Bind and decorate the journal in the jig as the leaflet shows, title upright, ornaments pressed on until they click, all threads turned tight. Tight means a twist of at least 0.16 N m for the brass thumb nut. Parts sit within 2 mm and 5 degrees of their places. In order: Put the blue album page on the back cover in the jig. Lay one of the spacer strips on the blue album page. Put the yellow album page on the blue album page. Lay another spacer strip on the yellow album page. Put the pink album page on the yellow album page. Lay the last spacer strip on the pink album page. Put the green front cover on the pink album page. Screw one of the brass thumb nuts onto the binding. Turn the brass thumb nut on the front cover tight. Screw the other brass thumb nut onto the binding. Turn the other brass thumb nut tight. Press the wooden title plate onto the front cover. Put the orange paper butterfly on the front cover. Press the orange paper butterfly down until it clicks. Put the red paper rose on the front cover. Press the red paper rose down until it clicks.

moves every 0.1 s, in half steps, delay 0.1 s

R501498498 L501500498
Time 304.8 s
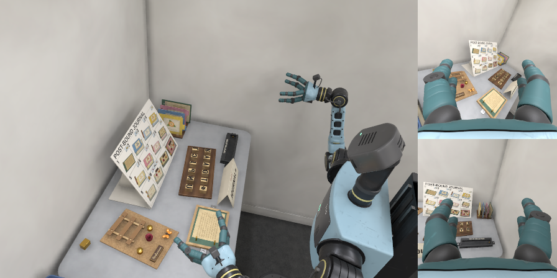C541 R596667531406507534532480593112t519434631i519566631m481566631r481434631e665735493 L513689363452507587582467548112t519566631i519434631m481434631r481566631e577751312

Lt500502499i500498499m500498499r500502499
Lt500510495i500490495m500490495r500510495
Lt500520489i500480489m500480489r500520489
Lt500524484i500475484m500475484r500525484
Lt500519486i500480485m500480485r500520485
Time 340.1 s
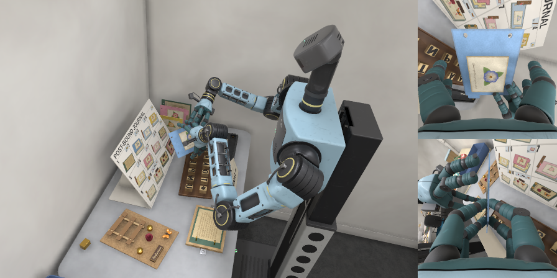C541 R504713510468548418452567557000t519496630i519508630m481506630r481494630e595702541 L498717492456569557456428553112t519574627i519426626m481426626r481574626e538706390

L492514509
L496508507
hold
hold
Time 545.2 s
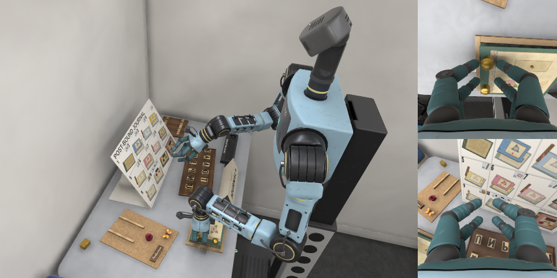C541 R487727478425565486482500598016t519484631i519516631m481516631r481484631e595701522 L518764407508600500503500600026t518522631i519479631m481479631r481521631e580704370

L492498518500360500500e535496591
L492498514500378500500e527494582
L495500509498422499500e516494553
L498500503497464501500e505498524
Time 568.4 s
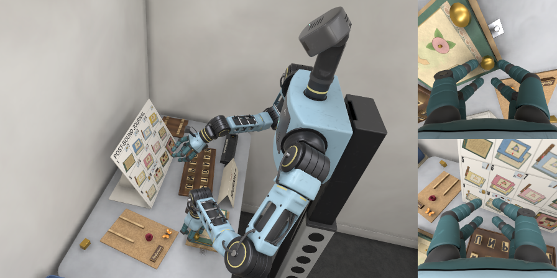C541 R487727478425565486482500598016t519484631i519516631m481516631r481484631e595701522 L509764410494600505439500421034t519526630i519475631m481483631r481517630e543684342

Lm500495501
hold
L500498500500498500500i500501500m500501500r500498500
L500498500500492500500t500492498i500513497m500514496r500486496
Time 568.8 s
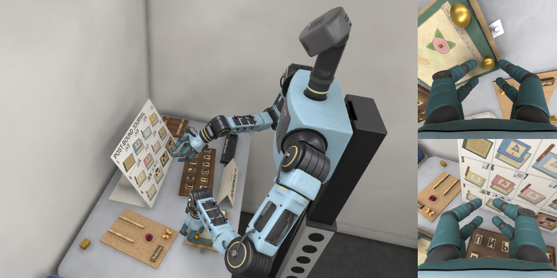C541 R487727478425565486482500598016t519484631i519516631m481516631r481484631e595701522 L510764410494600505439500421034t519525631i519475631m481476631r481524631e543684342

L499500497500480500500t500497499i500503499m500504499r500496499
L500500496500460500500t500490497i500515495m500515495r500486495
L497500494499442502500t500502501i500496502m500494502r500506502
L494498490499428502500m500494502
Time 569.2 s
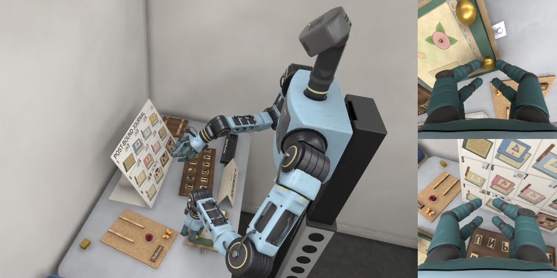C541 R487727478425565486482500598016t519484631i519516631m481516631r481484631e595701522 L509764410494600504452500413019t519518629i519483629m481486628r481514628e544685342

L494500487500430500500t500505502i500493503
L496504491500452500500t500502501i500496501
L500506496i500499500
hold
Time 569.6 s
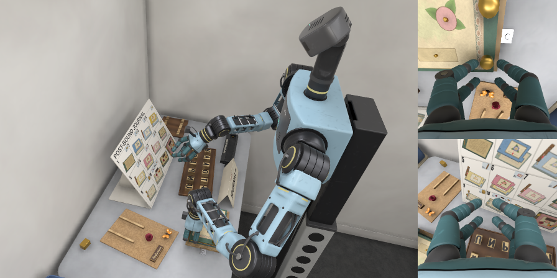C541 R487727478425565486482500598016t519484631i519516631m481516631r481484631e595701522 L508765408493600501486500401029t519523631i519477631m481478631r481522631e547687343

hold
L501498503
hold
L501496503
hold
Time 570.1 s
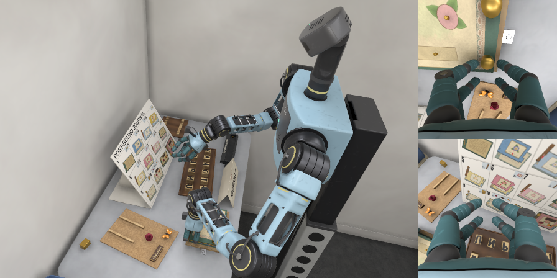C541 R487727478425565486482500598016t519484631i519516631m481516631r481484631e595701522 L508765408493600501487500401029t519523631i519477631m481478631r481522631e547687343

hold
hold
hold
Lt500494500i500505500m500505500r500495500
hold
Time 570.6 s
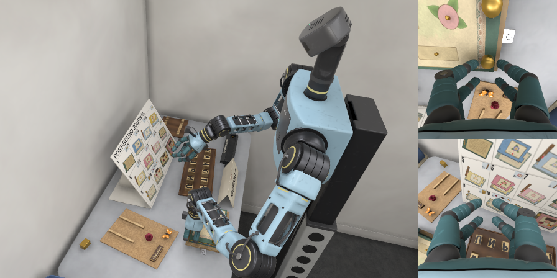C541 R487727478425565486482500598016t519484631i519516631m481516631r481484631e595701522 L508764408493600501487500401029t519523631i519477631m481478631r481522631e547687343

L502500501t500494500i500505500m500505500r500495500
Lt500499500i500505500m500505500r500495500
Li500502500m500505500r500495500
Li500500499m500505500r500495500
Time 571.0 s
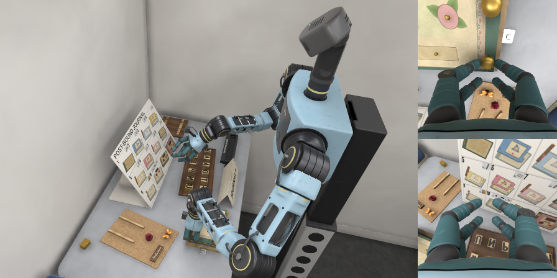C541 R487727478425565486482500598016t519484631i519516631m481516631r481484631e595701522 L508764408493600501487500401020t519518632i519482631m481484631r481516631e547687343

Lm500505500r500495500
Lm500505500r500495500
Lm500505500r500495500
Li500499500m500505500r500495500
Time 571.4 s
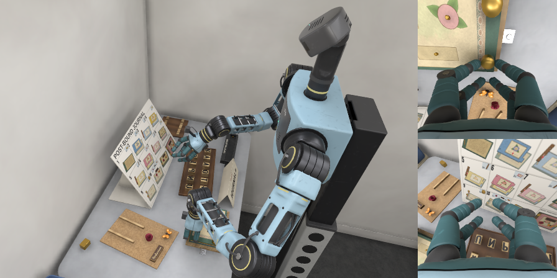C541 R487727478425565486482500598016t519484631i519516631m481516631r481484631e595701522 L508764408493600501487500401021t519519632i519482631m481490631r481511631e547687343

Lm500505500r500495500
Lt500492497i500508498m500508496r500491496
Lt500479491i500527488m500525484r500475484
Lt500469483i500541473m500538468r500462468
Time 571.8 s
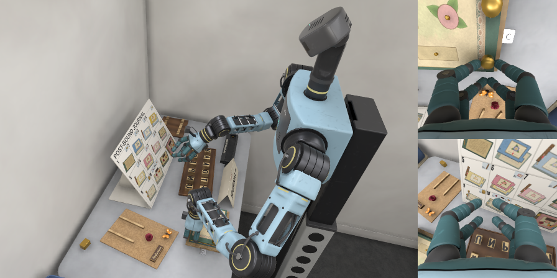C541 R487727478425565486482500598016t519484631i519516631m481516631r481484631e595701522 L508764408493600501487500401018t519517631i519483630m481494631r481506631e547687343

Lt500468480i500543468m500540463r500460463
Lt500468481i500543468
Lm500539464
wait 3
L505498507500538500500
L505498512500568500500
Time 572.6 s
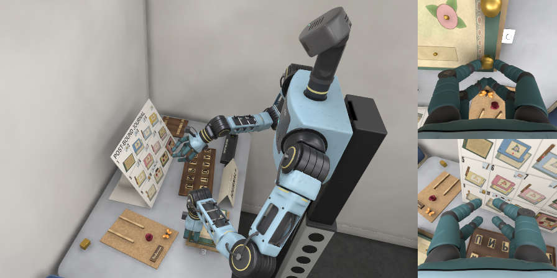C541 R487727478425565486482500598016t519484631i519516631m481516631r481484631e595701522 L508765408493600501486500401015t519515630i519484630m481495630r481505630e547687343

L505500512500566500500
L506500506
hold
Lt500472483i500542468
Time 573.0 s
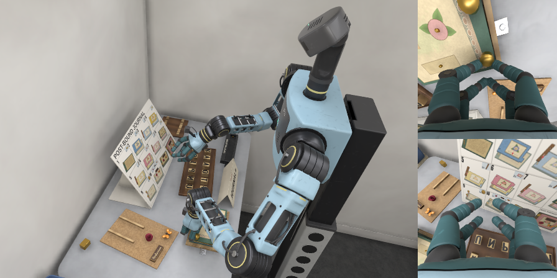C541 R487727478425565486482500598016t519484631i519516631m481516631r481484631e595701522 L507764410493600504455500411012t519513629i519485630m481495630r481505630e544685343

hold
Lt500478488i500534478m500532475r500468475
L509500496500492500500t500492497i500513495m500512494r500488494
L507500495500484500500t500501500i500499500m500499500r500501500
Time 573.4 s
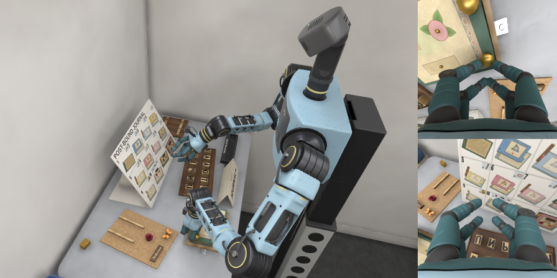C541 R487727478425565486482500598016t519484631i519516631m481516631r481484631e595701522 L508764410493600504454500411012t518514629i519485630m481495630r481505630e544685343

L507500495500480500500t500503500i500497500m500497500r500503500
L506498494498482499500t501504500i500495500m500495500r500505500
L505498496498488499500t501511500i500489500m500484500r500516500
Lt501512501i500487501m500484501r500516501
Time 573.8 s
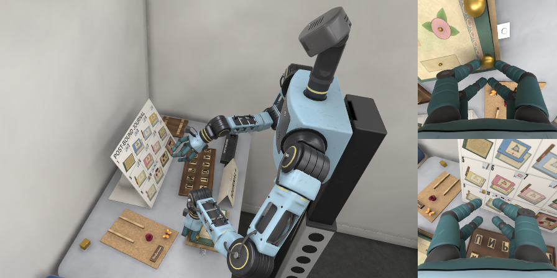C541 R488727478425565486482500598016t519484631i519516631m481516631r481484631e595701522 L508764409493600503464500407022t518519630i519480630m481491630r481509630e545686343

Lt500508501i500494501
Lt500500501i500500501m500493500r500507500
Li500503500
Lt500495500i500505500m500501500r500499500
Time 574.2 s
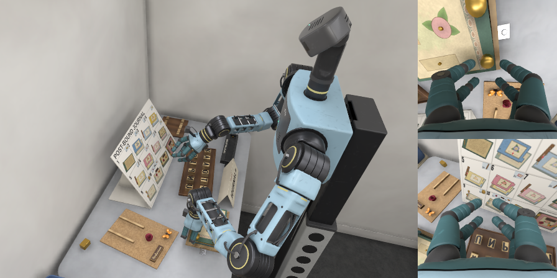C541 R487727478425565486482500598016t519484631i519516631m481516631r481484631e595701522 L508764409493600503465500406038t519527631i519473631m481477631r481523631e545686343

L503500502500510500500t500497499i500505499m500505499r500495499
L507500504500518500500t500488496i500520493m500520493r500479493
L505500503500516500500t500495499i500508498m500507498r500493498
Lt500487497i500519494m500517494r500483494
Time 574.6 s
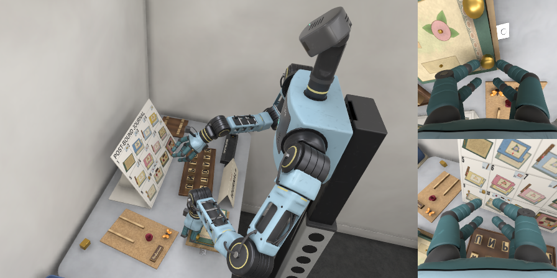C541 R487727478425565486482500598016t519484631i519516631m481516631r481484631e595701522 L509764410493600503459500409020t519519629i519483629m481486628r481514629e545686343

Lt500504502i500494502m500490503r500510503
Lt500505502i500492503m500489504
Lt500506502i500491502r500513504
L503500499t500503501i500495501
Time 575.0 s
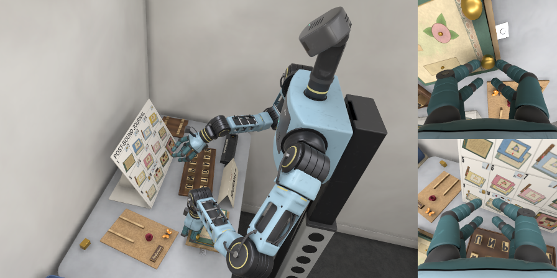C541 R487727478425565486482500598016t519484631i519516631m481516631r481484631e595701522 L509764410493600503457500410026t519522631i519479631m481482630r481517630e545686343

Lt500499500i500499500
Li500502499
hold
Li500502500
Li500501500
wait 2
Lt500494500i500505500m500505500r500496500
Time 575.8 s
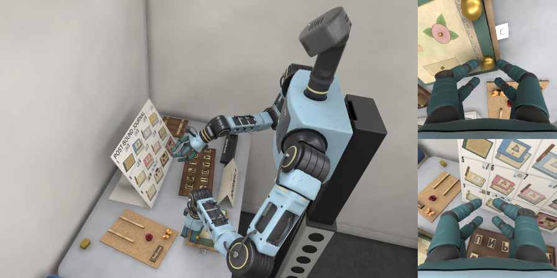C541 R487727478425565486482500598016t519484631i519516631m481516631r481484631e595701522 L509764409493600503458500409028t519522631i519478631m481478631r481521631e545686343

hold
Lt500494500i500505500m500505500r500496500
Lt500500499i500505500m500505500r500496500
Lt500500499i500501500m500505500r500496500
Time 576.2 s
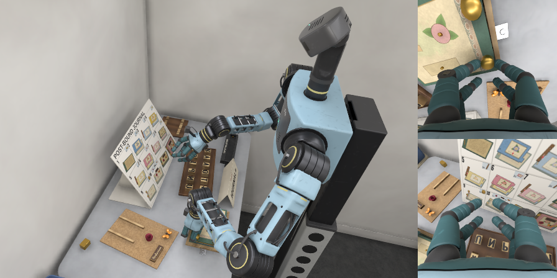C541 R487727478425565486482500598016t519484631i519516631m481516631r481484631e595701522 L509764409493600503458500409020t519518632i519482631m481483631r481518631e545685343

Lm500505500r500496500
Lm500505500r500496501
Lm500505500r500496500
L503498499m500505500r500495500
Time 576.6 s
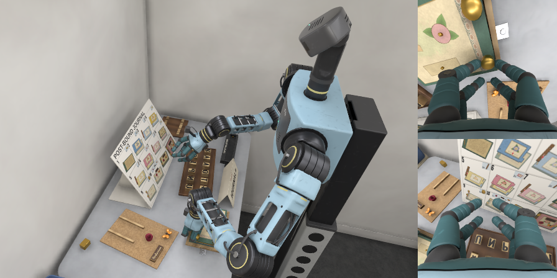C541 R487727478425565486482500598016t519484631i519516631m481516631r481484631e595701522 L509764410493600503458500409021t519519631i519482631m481488631r481513631e545686343

Lm500505500r500494500
Lm500505500r500495500
Lm500504500r500495500
Lt500494498i500510497m500509496r500491496
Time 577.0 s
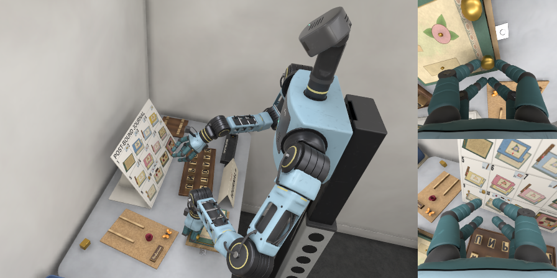C541 R487727478425565486482500598016t519484631i519516631m481516631r481484631e595701522 L509764409493600503458500409021t519519631i519482631m481494632r481508631e545685343

Lt500481492i500529486m500526483r500474484
Lt500471484i500542471m500538467r500462468
Lt500469482i500545466m500540462r500460463
Lt500469482m500540463r500460463
Li500544466
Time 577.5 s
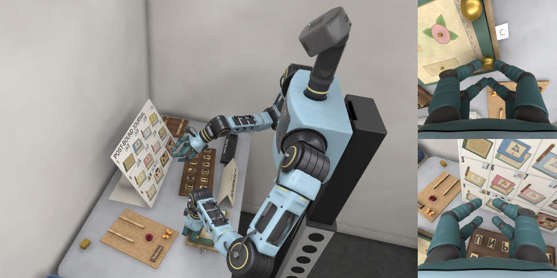C541 R487727478425565486482500598016t519484631i519516631m481516631r481484631e595701522 L509764409493600503457500410015t519516630i519484631m481496630r481505630e545685342

hold
Lt500470483
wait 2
L504498505500528500500
L505498507500550500500
L505498507500548500500
hold
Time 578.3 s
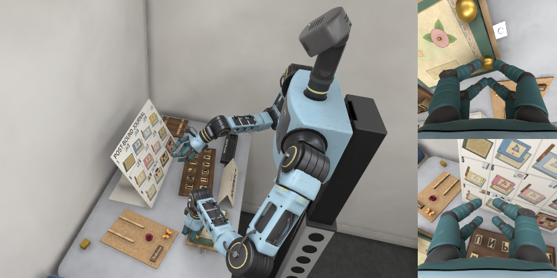C541 R487727478425565486482500598016t519484631i519516631m481516631r481484631e595701522 L509764410494600504446500416015t519516630i519484631m481496630r481505630e544685342

hold
hold
hold
hold
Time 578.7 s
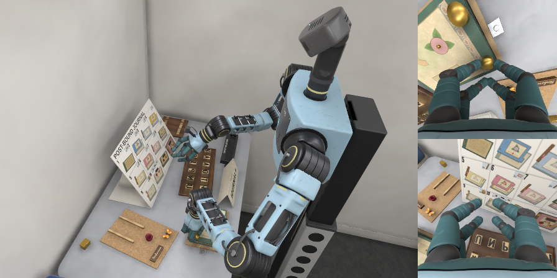C541 R487727478425565486482500598016t519484631i519516631m481516631r481484631e595701522 L509764410494600505437500422015t519516630i519484631m481496630r481505630e543684342

hold
L504496500
hold
hold
L503498502
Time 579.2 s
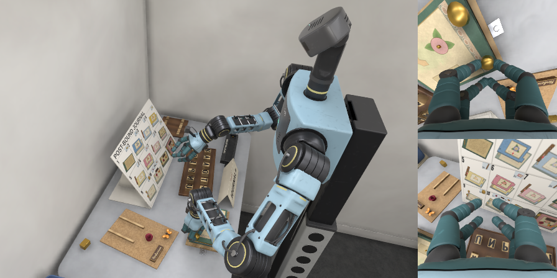C541 R487727478425565486482500598016t519484631i519516631m481516631r481484631e595701522 L510764410494600505437500422015t519516630i519484631m481496630r481505630e543684342

hold
Lt499471483i501545465
L503498502500504500500
L505498503500520500500
L506498506500536500500
L506498506500534500500
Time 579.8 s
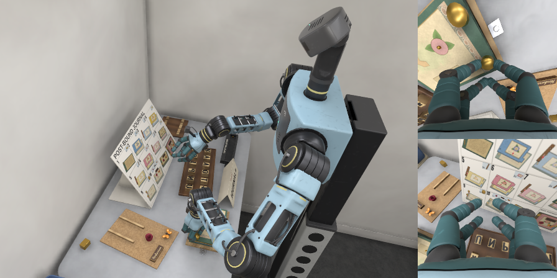C541 R487727478425565486482500598016t519484631i519516631m481516631r481484631e595701522 L510764410494600505435500424015t519516629i519484631m481496630r481505630e543684342

hold
hold
hold
hold
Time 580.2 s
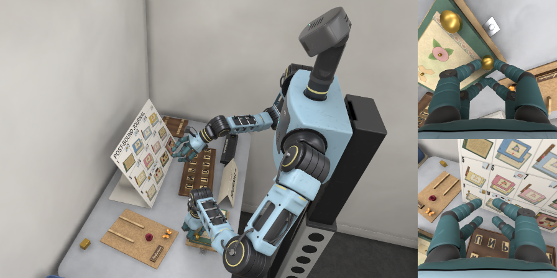C541 R487727478425565486482500598016t519484631i519516631m481516631r481484631e595701522 L510764411495600506424500434015t519516629i519484631m481496630r481505630e542683342

L505498503500520500500
L507498504500536500500
L507498504500534500500
L505498503500520500500
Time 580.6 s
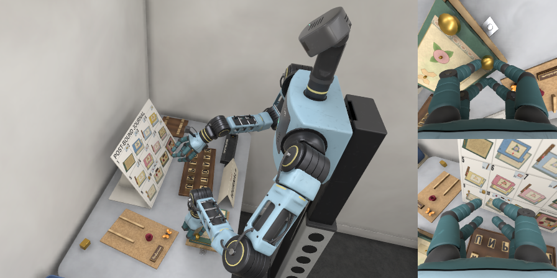C541 R487727478425565486482500598016t519484631i519516631m481516631r481484631e595701522 L511764411496600506419500441015t519516629i519484631m481496630r481505630e542683342

hold
hold
hold
L502496501500494500500t500484493i501527486m500524484r500476485
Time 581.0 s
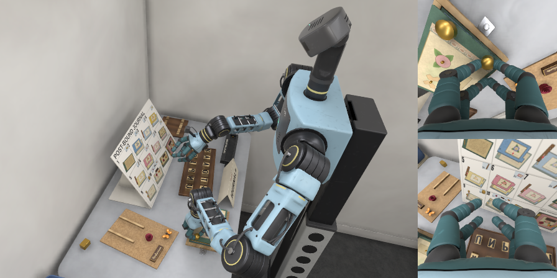C541 R487727478425565486482500598016t519484631i519516631m481516631r481484631e595701522 L511764411496600507414500448015t519516629i519484631m481496630r481505630e541683342

L500496500500486500500t500501500i500499500m500499500r500499500
L500496500500482500500t500502500i500498500m500498500r500502500
L500496500500482500500t500504500i500496500m500496500r500504500
L500496500500488500500t500509501i500491500m500486500r500515500
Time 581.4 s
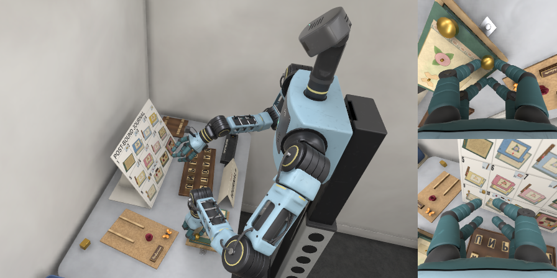C541 R487727478425565486482500598016t519484631i519516631m481516631r481484631e595701522 L511764411496600506418500443020t519518630i519482631m481494631r481507631e542683342

Lt499511501m500483500r500516500
Lt499508501i500495500
Lt499500500m500491500r500508500
hold
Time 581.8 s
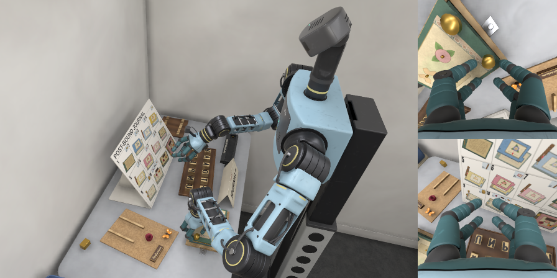C541 R487727478425565486482500598016t519484631i519516631m481516631r481484631e595701522 L511764411495600506421500439037t519528631i519475631m481479631r481521631e542683342

hold
hold
L501500498
hold
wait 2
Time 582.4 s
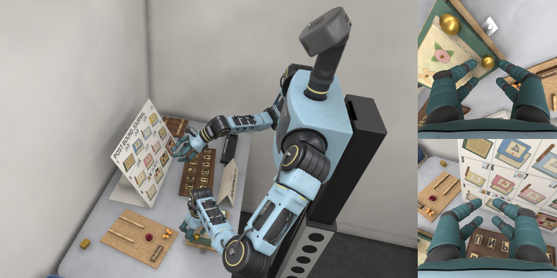C541 R487727478425565486482500598016t519484631i519516631m481516631r481484631e595701522 L510764411495600506421500439035t518526631i519475631m481475631r481524631e542683342

L502490501
L502478501
L502458501
L503446499
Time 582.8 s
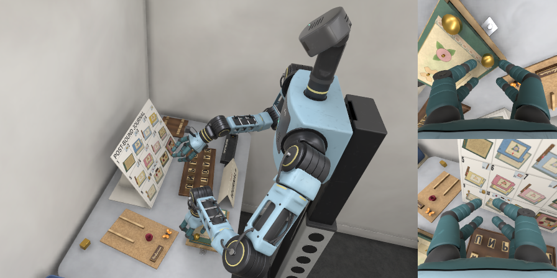C541 R487727478425565486482500598016t519484631i519516631m481516631r481484631e595701522 L510762411495600506421500439035t518526631i519475631m481475631r481524631e542683342

L503448499
L503458499
L502476501
hold
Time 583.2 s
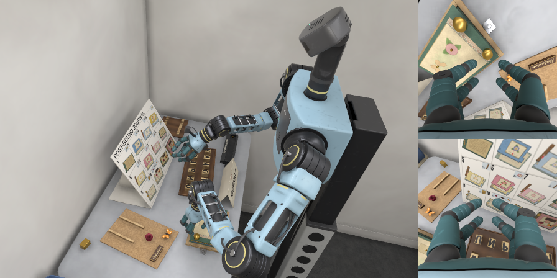C541 R487727478425565486482500598016t519484631i519516631m481516631r481484631e595701522 L511753411495600506421500439035t518526631i519475631m481475631r481524631e541680339

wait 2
Lm500499500r500501500
Lt500505502i500494501m500494502r500507502
Lt500519504i500481503m500480504r500520504
Lt500528503i500468502m500467502r500533502
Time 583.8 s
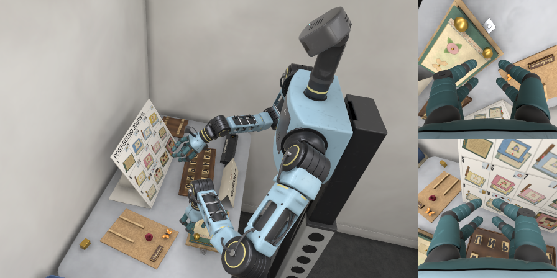C541 R487727478425565486482500598016t519484631i519516631m481516631r481484631e595701522 L510753411495600506421500439036t518526631i519474631m481474631r481526631e541679339

Lt500533499i500465499m500465499r500535499
Lt500524497i500474497m500474497r500526497
Lm500486497
hold
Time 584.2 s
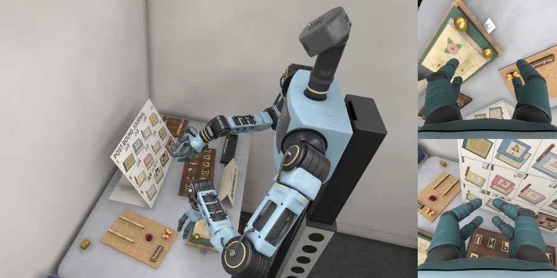C541 R487727478425565486482500598016t519484631i519516631m481516631r481484631e595701522 L510753411495600506421500439105t518561633i519440633m481440633r481560633e541679339

Lr500502499
L500498500t500495499i500505499m500505499r500495499
L498498499502496504500t500488499i500511499m500511499r500488499
L498500496504490509500i500511500
